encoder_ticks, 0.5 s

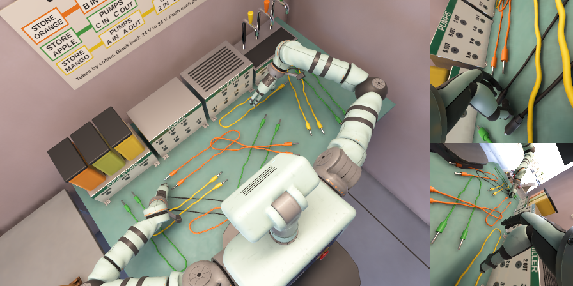R joints 39 83 -21 101 146 -90 -42, 452 -330 147, 12 1 -99, 0 100 1, 81, tips 13 -10 103, 18 89 104, 3 90 105. L joints 68 75 -85 129 41 -56 62, 448 208 -1, 20 21 -96, -72 69 0, 12, tips 14 -22 91, 14 -57 91, 5 -36 62. Torso joints 212. Base. Camera 54 115 1104, 36 -17 -92, -64 -76 -10
2492,2997,1806,3202,3708,1019,1571,81,13,-10,103,18,89,104,3,90,105,2823,2906,1077,3515,2513,1413,2759,12,14,-22,91,14,-57,91,5,-36,62,212,0,0,2048

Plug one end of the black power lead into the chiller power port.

2492,2997,1807,3203,3708,1019,1571,81,13,-10,103,18,89,104,3,90,105,2823,2905,1076,3514,2513,1413,2759,3,14,-28,91,15,-48,92,5,-36,63,212,0,0,2048
